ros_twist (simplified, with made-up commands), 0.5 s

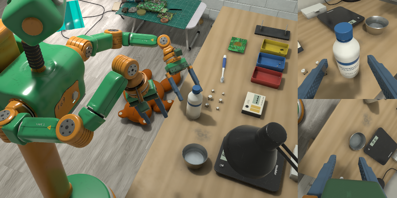R 414 46 258, 29 20 -94, 80 49 35, 45. L 440 335 92, 68 -50 -53, -59 -81 -1, 80. Camera 657 -557 1028, -27 63 -73, 92 39 -1

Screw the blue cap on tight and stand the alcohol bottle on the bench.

right_twist: {linear: {x: 0.000, y: 0.000, z: 0.000}, angular: {x: 0.00, y: 0.00, z: 0.00}}
right_gripper: {position: 0.045}
left_twist: {linear: {x: -0.066, y: 0.049, z: 0.054}, angular: {x: 0.00, y: 0.00, z: 0.00}}
left_gripper: {position: 0.080}
